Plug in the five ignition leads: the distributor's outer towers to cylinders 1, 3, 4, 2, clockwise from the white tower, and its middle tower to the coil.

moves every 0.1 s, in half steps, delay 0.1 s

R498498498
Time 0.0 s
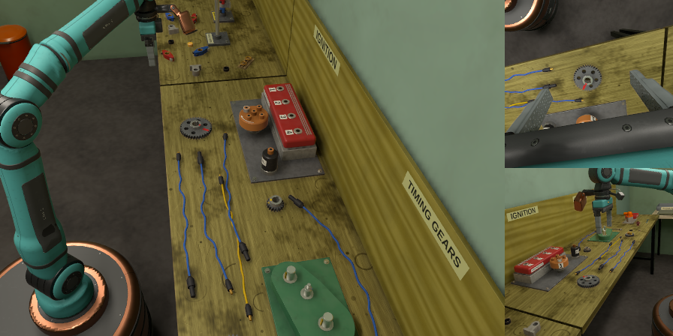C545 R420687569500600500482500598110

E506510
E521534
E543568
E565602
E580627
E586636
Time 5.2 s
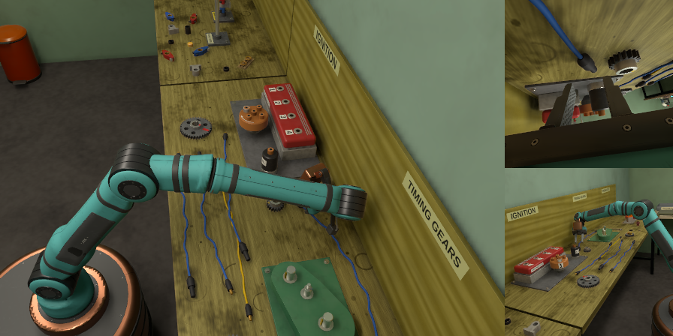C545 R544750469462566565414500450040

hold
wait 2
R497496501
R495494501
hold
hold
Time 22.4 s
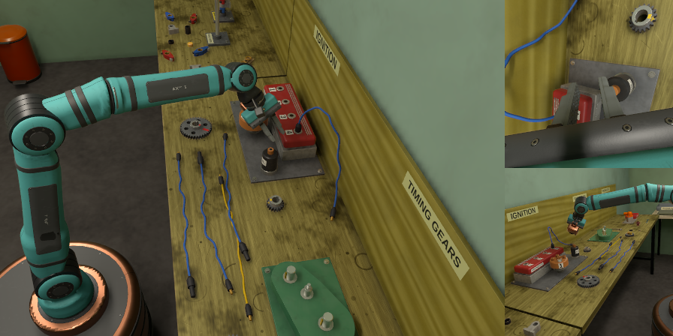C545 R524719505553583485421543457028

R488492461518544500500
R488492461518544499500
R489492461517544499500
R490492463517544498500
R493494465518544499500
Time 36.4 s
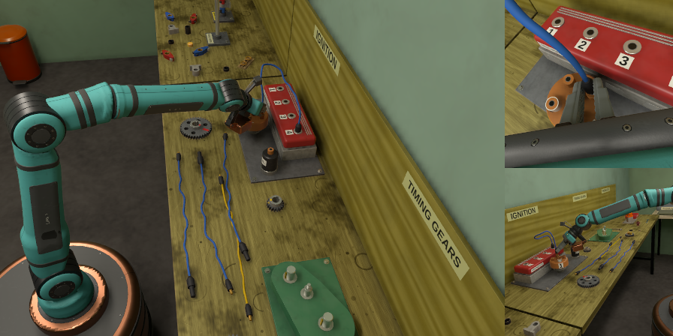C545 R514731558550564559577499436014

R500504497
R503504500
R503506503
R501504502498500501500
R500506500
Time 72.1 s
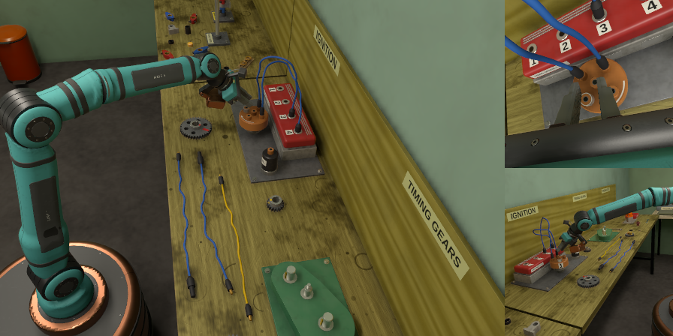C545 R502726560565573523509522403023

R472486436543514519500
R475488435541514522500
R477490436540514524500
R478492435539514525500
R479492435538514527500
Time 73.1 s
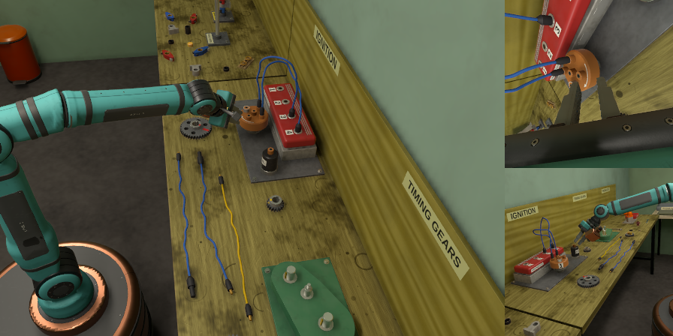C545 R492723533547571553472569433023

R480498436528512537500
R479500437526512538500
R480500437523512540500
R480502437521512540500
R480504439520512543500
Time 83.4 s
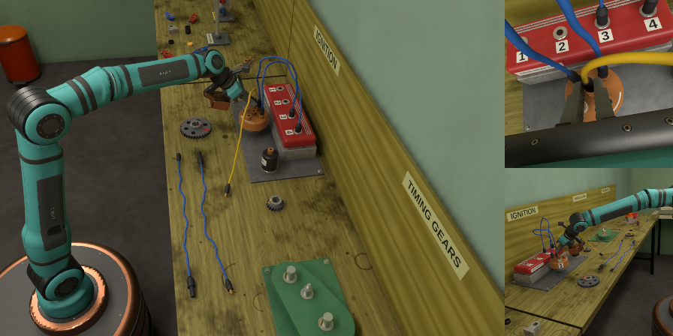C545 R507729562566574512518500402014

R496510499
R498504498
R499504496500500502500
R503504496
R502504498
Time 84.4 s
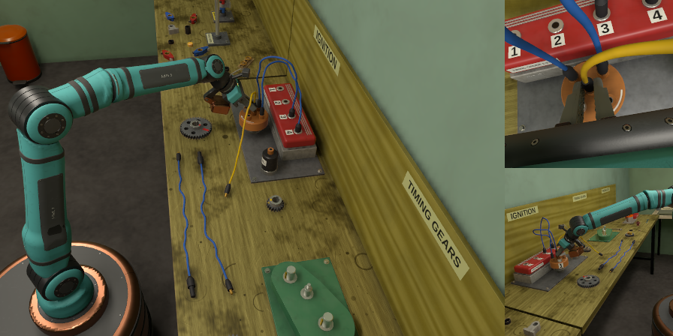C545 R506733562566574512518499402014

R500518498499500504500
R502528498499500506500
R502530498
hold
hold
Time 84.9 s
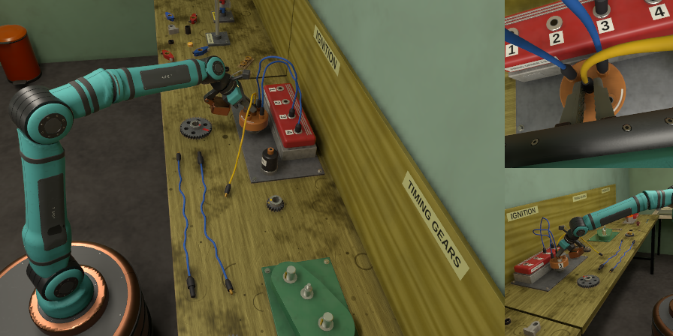C545 R506734562566575512518500402015

hold
R502512498
R500504498500502502500
R500498498500502500500
R498494498500500498500
hold
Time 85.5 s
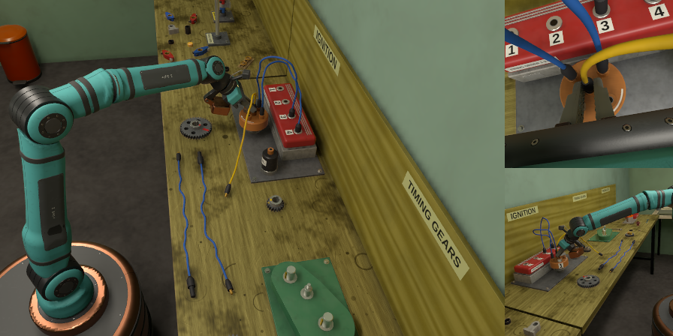C545 R506734562566575511518500402014

hold
hold
R498492498500500498510
R498492498500500498509
hold
hold
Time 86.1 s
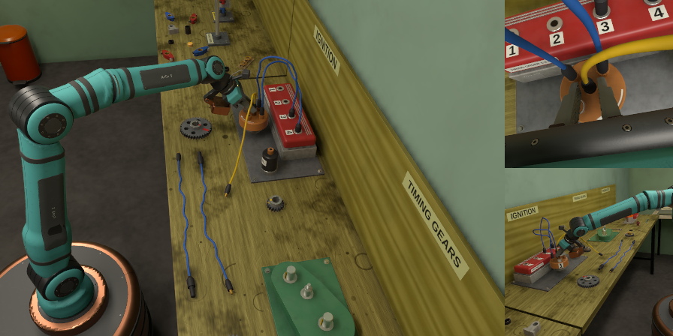C545 R506734562566574511518499402024

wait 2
R492492497502504500500
R479480492504508503500
R468470484508516503500
R462466474514526504500
R465472463517534506500
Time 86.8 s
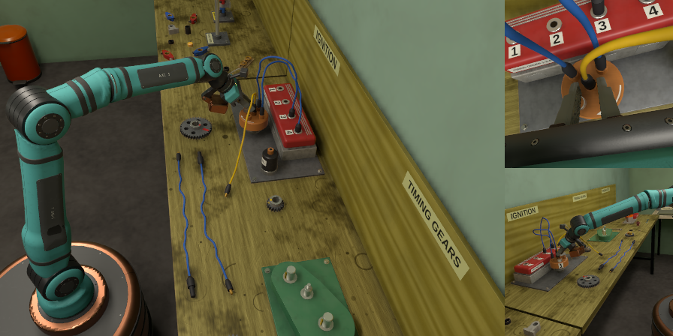C545 R504732562566574510514501401023

R470478459519538508500
R476480457520540507500
R479484458520542508500
R481488457521542506500
R482488458521542505500
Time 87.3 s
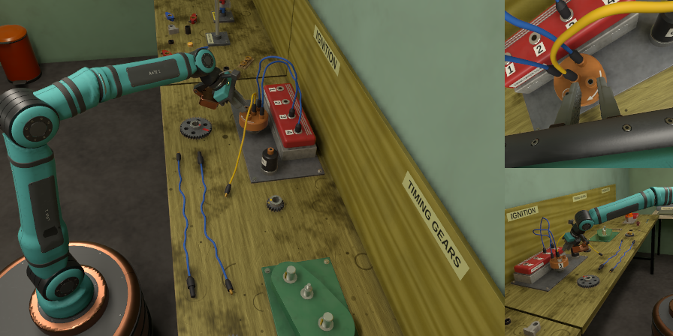C545 R498727554564577503486515402023

R485490456521542504500
R486490456520542505500
R487494458521542505500
R486494458519542505500
R487494457520542503500
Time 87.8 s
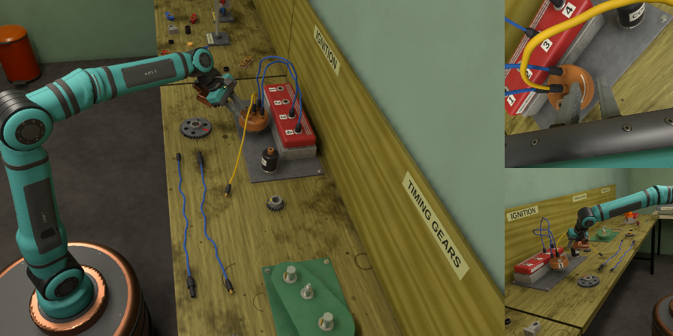C545 R495726545561579495456528415023

R487494456518542503500
R489494457518542502500
R488496458520542502500
R490496457520542500500
R490496458518542501500
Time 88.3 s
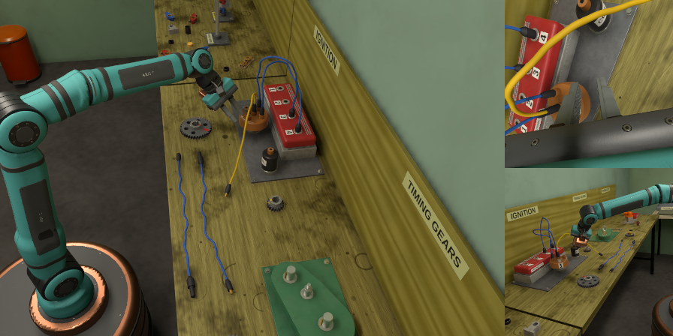C545 R492725536556582488432538438023

R489496459517542501500
R491496460517544499500
R491496458519544499500
R491496458518544500500
R490496458517542500500
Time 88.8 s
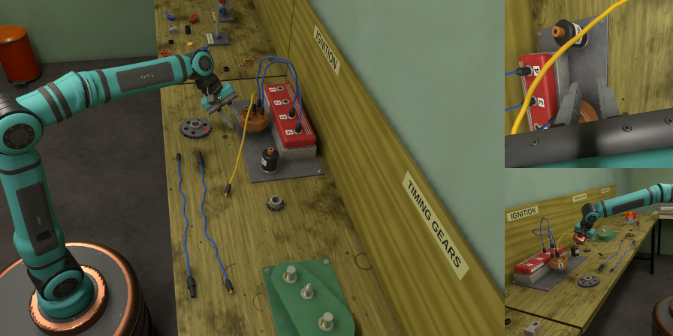C545 R490725528552584482416545469023

R491498458517542499500
R492498460517542497500
R491498459516544498500
R492498458516544499500
R493500458516544498500
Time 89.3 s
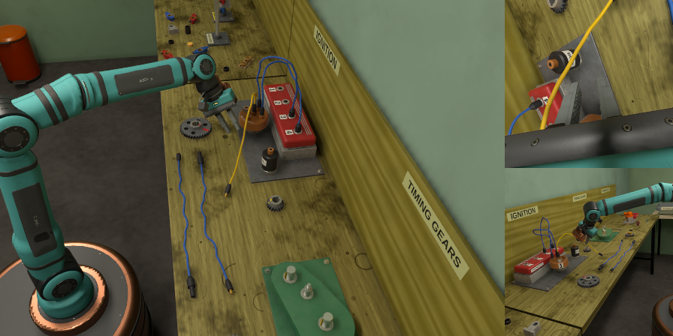C545 R489725519546586478412548503023

R491500459516544496500
R490498459516544497500
R491498461515542496500
R493498462514540497500
R492498468512534497500
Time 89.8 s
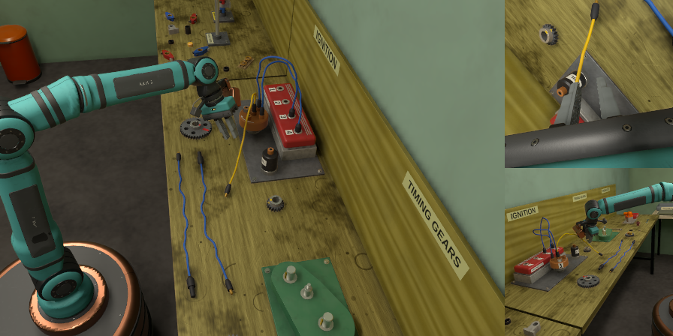C545 R487725510540588474420547537023

R496496475510526497500
R497496483506516499500
hold
R498498497
hold
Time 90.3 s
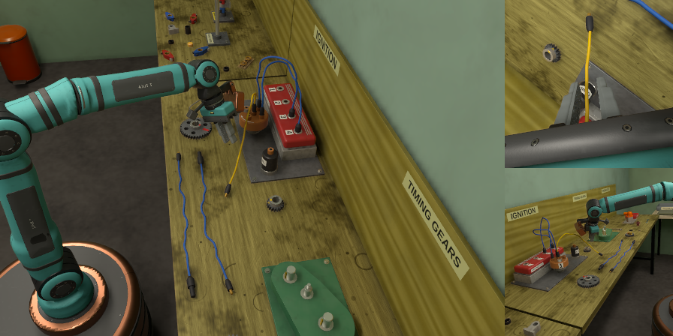C545 R487725506536589473429545553023

hold
hold
R497498492502508499500
R496498485506516498500
R495498476508526497500
R493498469512534495500
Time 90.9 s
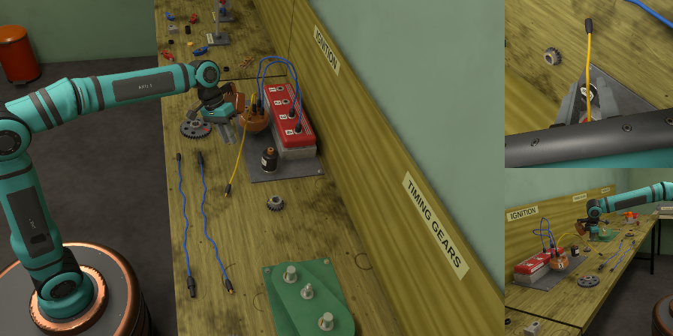C545 R486725505536589472431545557023

R492498464512540495500
R493498462514544494500
R493498462512544495500
R492498464514546495500
R492500464513546494500
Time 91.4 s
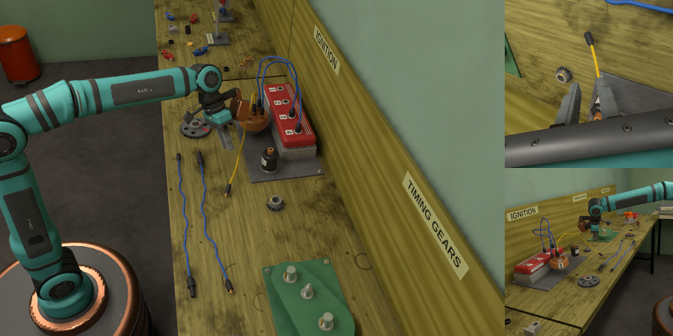C545 R485726497530591471455540580023

R492498464512546495500
R493498465511544494500
R493498466512544496500
R494500467512544493500
R494500468511546494500
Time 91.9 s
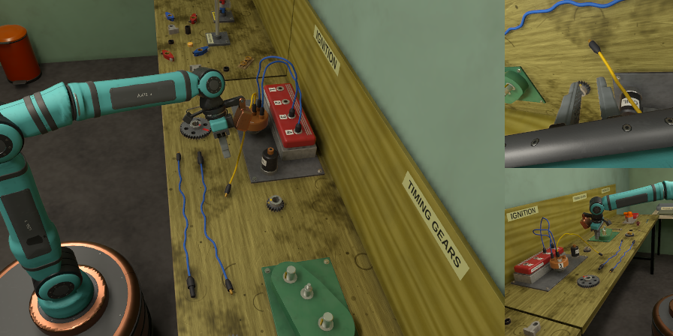C545 R484726490524593471486533593023

R493500471511546493500
R493500472510546494500
R493500472510546494500
R495500472509546493500
R495500474509546494500
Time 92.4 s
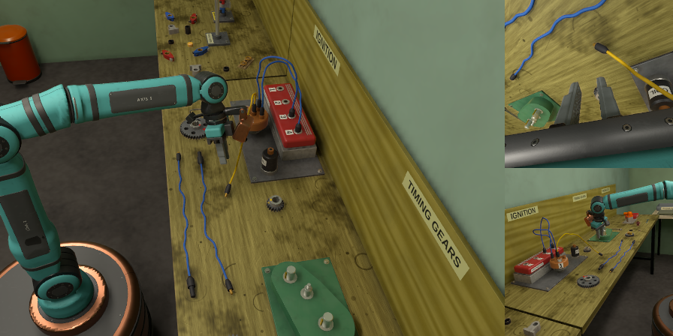C545 R483726484518594471521525595023

R496502476509544494500
R495502478509544495500
R496502480508546494500
R497500484510546493500
R497502488509546492500
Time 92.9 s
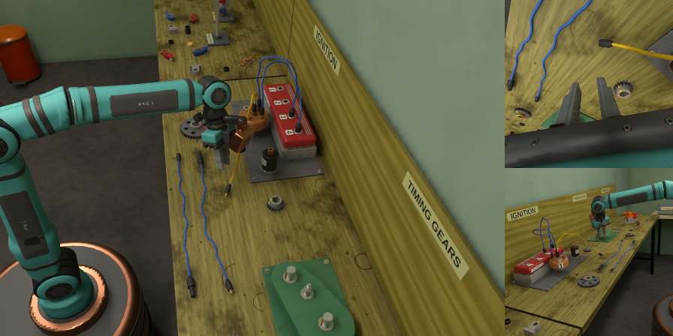C545 R482727479512595472553517583023

R499502491507546493500
R499504493508546494500
R503504500507546493500
R503506508508546494500
R505506519508546494500
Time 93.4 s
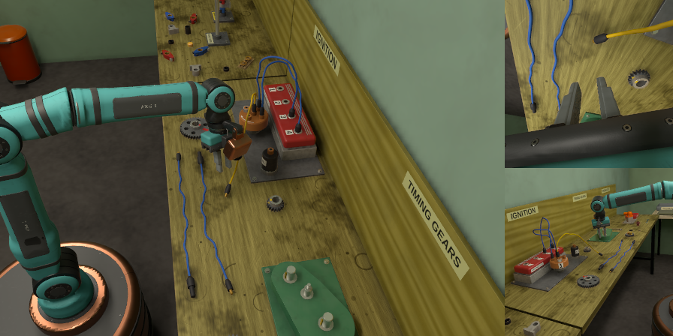C545 R483728478508596475579509561023

R507508527506546495500
R509508531506546494500
R510510532506546494500
R508512532507544494500
R506514530506540494500
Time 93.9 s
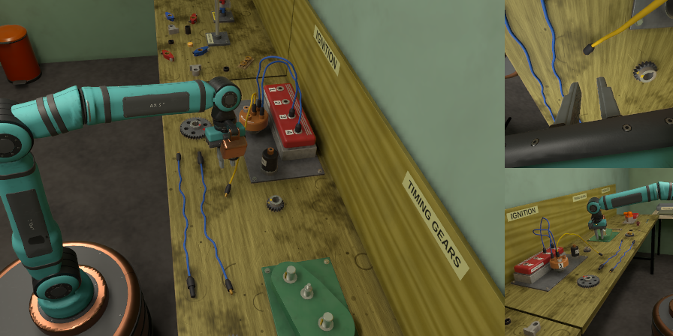C545 R485731484504597477595503531023

R504518522505530497500
R503520513502520498500
R501516506
hold
hold
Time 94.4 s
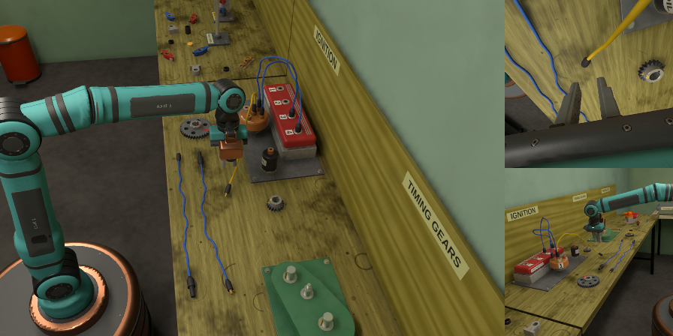C545 R486734488502598479599501513023

hold
R497506494502506498506
R497516490502512498500
R496524485504522499500
R495526487504530500500
R495526490506538500500
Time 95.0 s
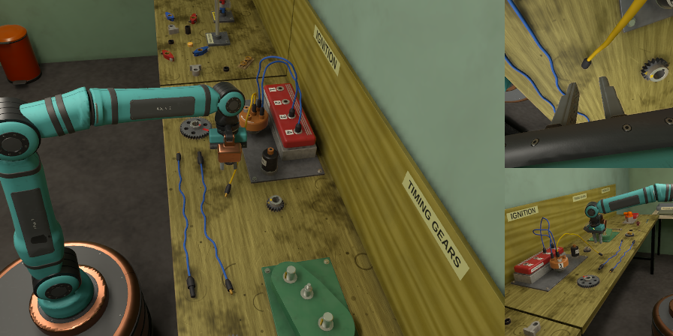C545 R486737487502598480600500507029

R496526490506542500500
R498526490508544500500
R497526490508544499500
R496526490506542497500
R495528489505538497500
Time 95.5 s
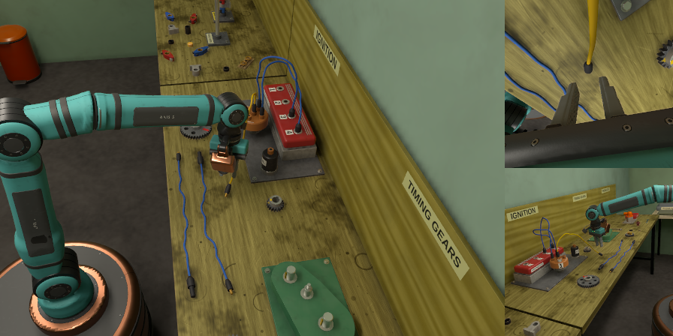C545 R485743485497599485598500480029

R497536490504526499500
R497546493502514499500
R499548498
R500544500
R498538501
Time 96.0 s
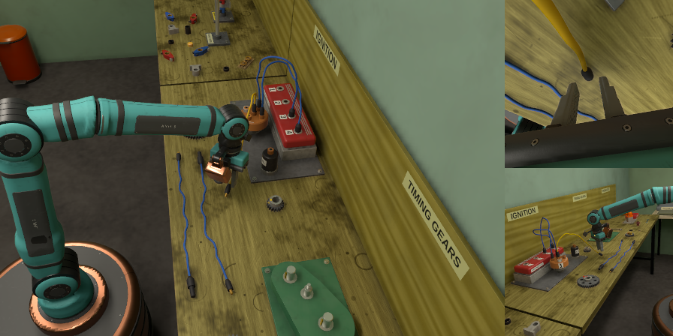C545 R485752484495599488591500459029

R498532501
R498520501
hold
hold
hold
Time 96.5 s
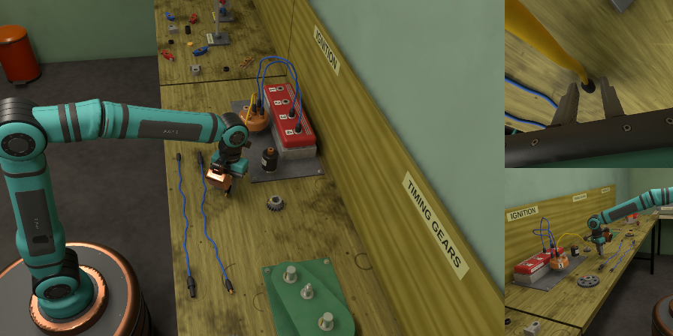C545 R485759484495599488591500459029

R499500498500500500470
R499502498
hold
hold
R498502501
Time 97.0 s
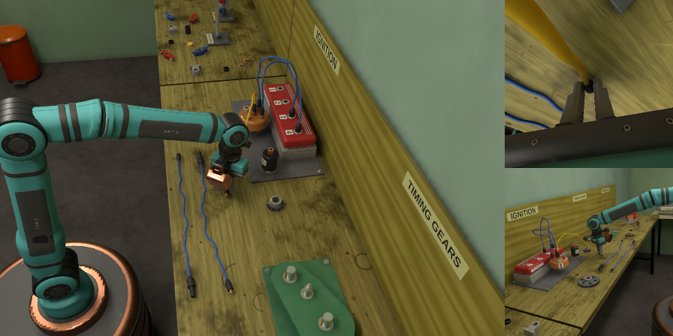C545 R485759484495599488591500459014

hold
hold
R498482501507502497500
R499460503513504494500
R502426505522506490500
R509402511525508488500
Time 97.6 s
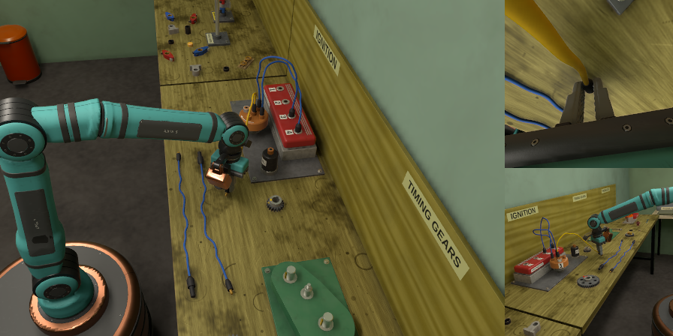C545 R485757484496599491591500458014

R521390517533510485500
R532388525536512483500
R540398531538514478500
R549408537540514477500
R557420541539514476500
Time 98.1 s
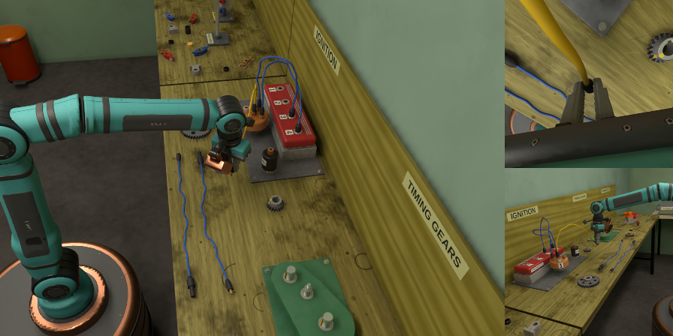C545 R490735488507599513587500451014

R564432546539514475500
R570442549538514474500
R574452552538514473500
R578460556536514471500
R579472557534514471500
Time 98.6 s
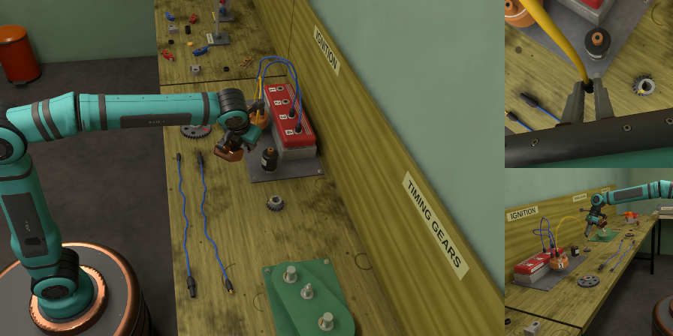C545 R504721498527588538582500443014

R569500553527512475500
R557528547519508483500
R539546536
R523544525
R509528514502500499500
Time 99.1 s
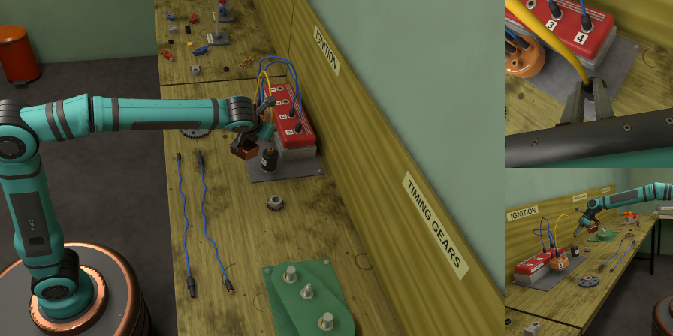C545 R518720509543575550577499436014

hold
hold
hold
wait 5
R497510497
R499522496
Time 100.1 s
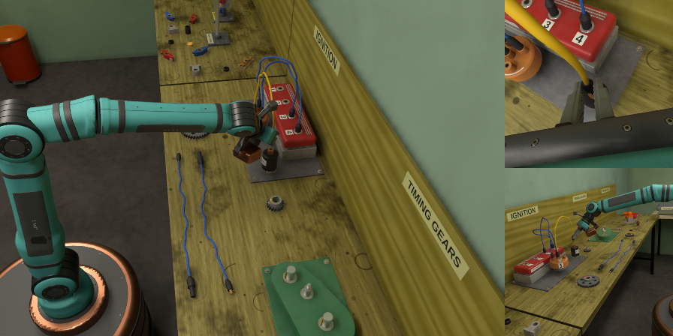C545 R520726511544574551577499436014

R499532496
R499530496
R496520498
R494510499
R497504500
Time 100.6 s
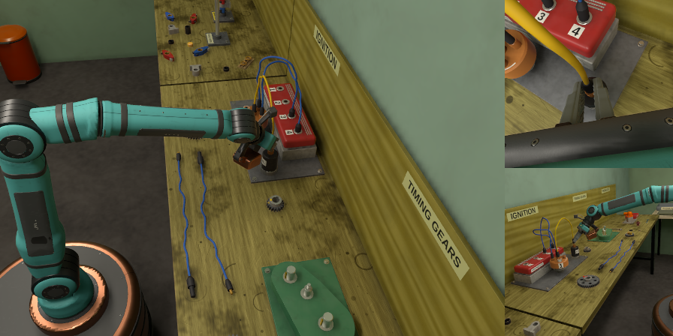C545 R520731511544574551577499436014

R500504497
R502506499
R501506502
R500506503498502501500
R498506501
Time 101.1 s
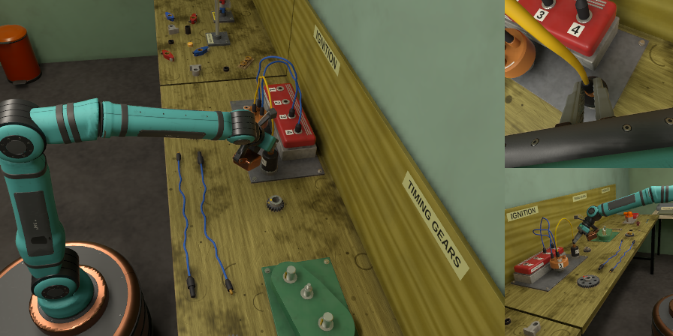C545 R520732511543574552577499436014

hold
hold
hold
R500518500497500503500
R501530502495500504500
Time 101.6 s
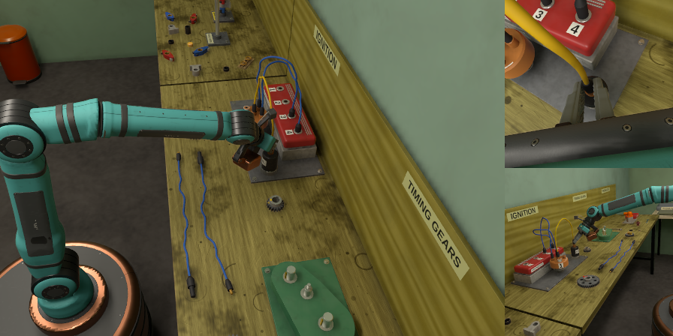C545 R520732511544574551577499436014

R501532502
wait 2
R500514503497500503500
R498506501498500501500
R498498501500500500500
R499494498
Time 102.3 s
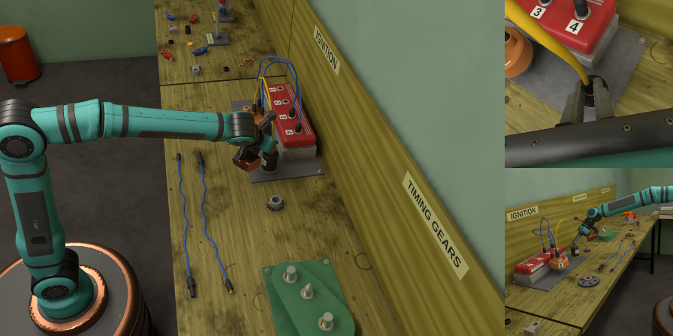C545 R520734511544574551577499436014

R499492498
hold
hold
hold
R497492500502500499510
R497492500502500499509
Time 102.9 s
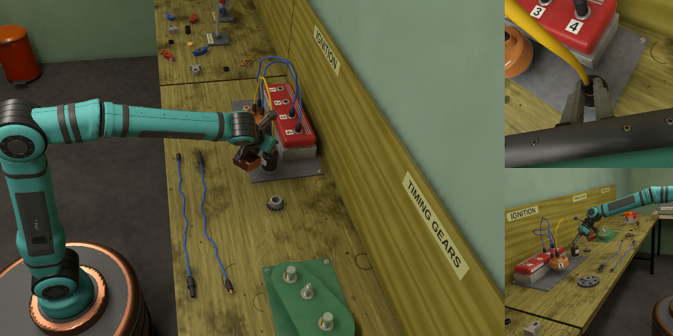C545 R520734511543574551577499436014

hold
hold
hold
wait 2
R488492486497496503500
R473486471492492506500
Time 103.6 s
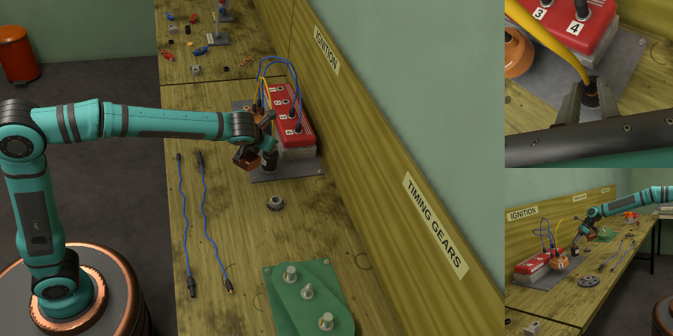C545 R520733511544574551577499436023

R454478445483486511500
R437474425477482516500
R433474410470478520500
R431476402466474522500
R439482399464474522500
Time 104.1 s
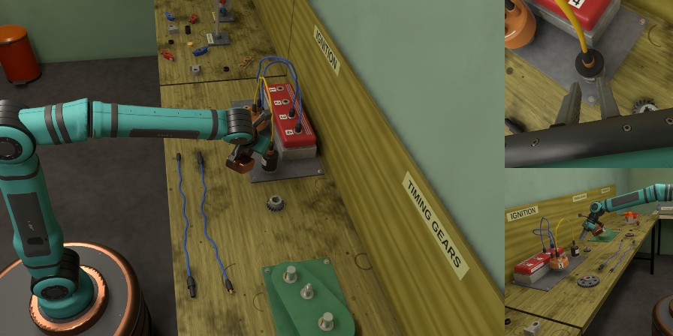C545 R511729499532583546583499444023

R444490398464474522500
R449494398463474521500
R454498398463474519500
R459500398461472516500
R464502400461472514500
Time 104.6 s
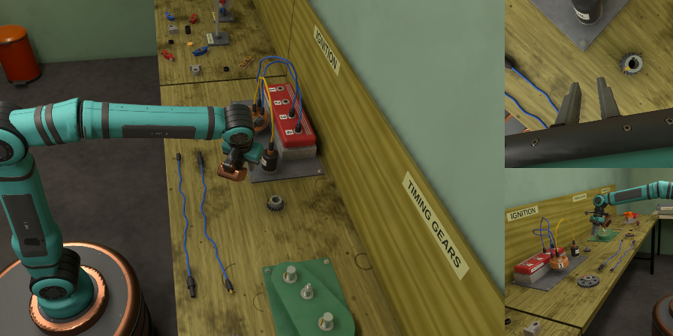C545 R499728478511596527592500461023

R469506401458474514500
R472510400458474512500
R476512399457474510500
R480514400459472508500
R484514401458474506500
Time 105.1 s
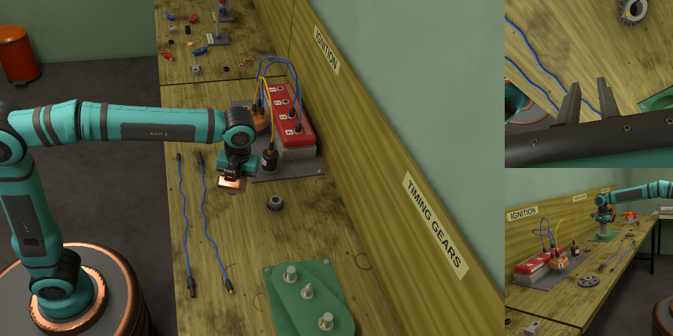C545 R492729456500600498598500480023

R486516401458474505500
R486516401458474503500
R488518401458474501500
R490518402458474500500
R492518404456472496500
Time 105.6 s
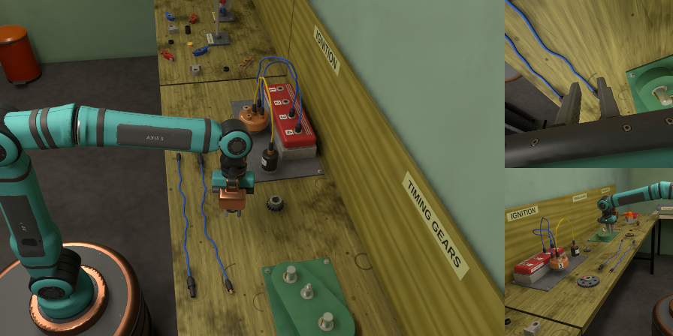C545 R490733435499595469600501500023

R491518404456472495500
R491518405456472493500
R493522405459474491500
R494526406459474492500
R494536415463476491500
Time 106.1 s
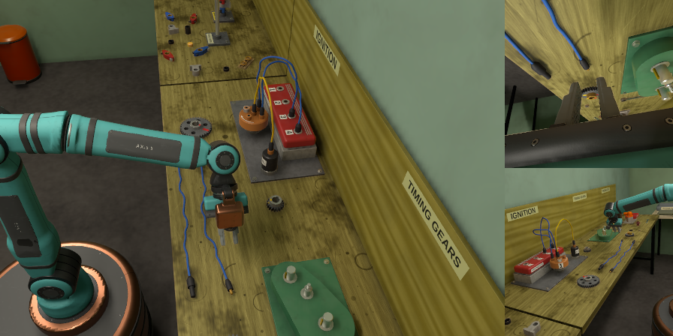C545 R488738414511581442598500519023

R494548429467478490500
R496556453479484492500
R497552476
R498536493
R498518499498500499500
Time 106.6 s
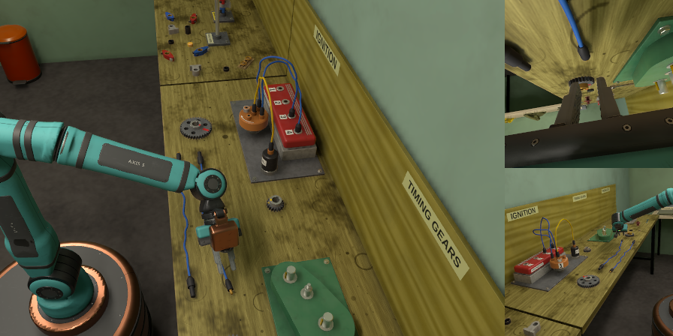C545 R487747400524567430595500533023

hold
hold
hold
R501514498502500501507
R502530494
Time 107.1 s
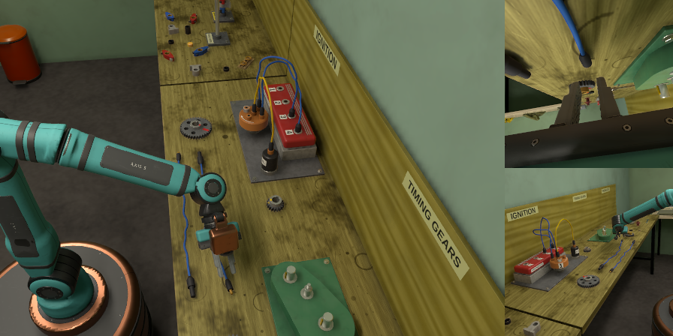C545 R487750400524566429595500533023

R503542491
R504542489502500501500
R501536490
R501530492
R499518496
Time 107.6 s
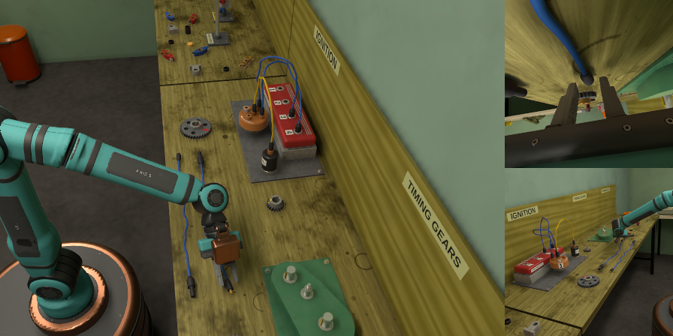C545 R488759398524567430595500533030

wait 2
R498498499
hold
R498498499500500500470
R498500499
hold
